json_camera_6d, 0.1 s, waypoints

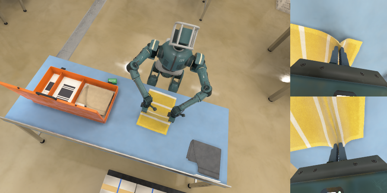R -6 129 1650, -14 48 87, -30 81 -50, 4. L 225 213 1642, -14 48 87, -31 81 -50, 6. Base. Camera 1599, 14 -48 -87
{"right": {"position": [-0.006, 0.129, 1.650], "rotation": [0.945, 0.327, -0.028, -0.296, 0.815, -0.499], "gripper": 0.004}, "left": {"position": [0.225, 0.213, 1.642], "rotation": [0.942, 0.335, -0.030, -0.305, 0.812, -0.497], "gripper": 0.006}, "base": [0.000, 0.000, 0.000]}

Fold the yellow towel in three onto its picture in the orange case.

{"right": {"position": [-0.005, 0.113, 1.633], "rotation": [0.947, 0.320, -0.024, -0.289, 0.818, -0.498], "gripper": 0.002}, "left": {"position": [0.227, 0.197, 1.625], "rotation": [0.946, 0.323, -0.018, -0.288, 0.818, -0.498], "gripper": 0.007}, "base": [-0.001, 0.000, 0.000]}
